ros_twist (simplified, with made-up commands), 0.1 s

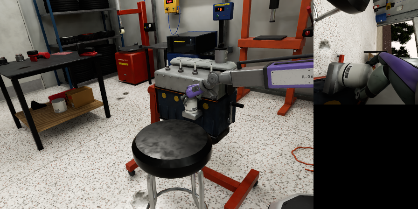R 393 -678 792, -19 -61 -77, 96 -29 0, 71, tips 15 5 122, 24 90 123, 6 91 123, -8 31 78, -18 32 70. Camera 941 360 1300, -28 -87 -40, -94 34 -9

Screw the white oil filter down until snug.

twist: {linear: {x: 0.002, y: 0.007, z: 0.001}, angular: {x: 0.00, y: 0.00, z: -0.79}}
gripper: {position: 0.053}
thumb: {thumb_x: 0.008, thumb_y: 0.136, thumb_z: -0.069}
index: {index_x: -0.010, index_y: -0.080, index_z: -0.019}
middle: {middle_x: -0.008, middle_y: -0.079, middle_z: -0.030}
ring: {ring_x: 0.000, ring_y: 0.000, ring_z: 0.000}
little: {little_x: 0.012, little_y: -0.010, little_z: -0.013}
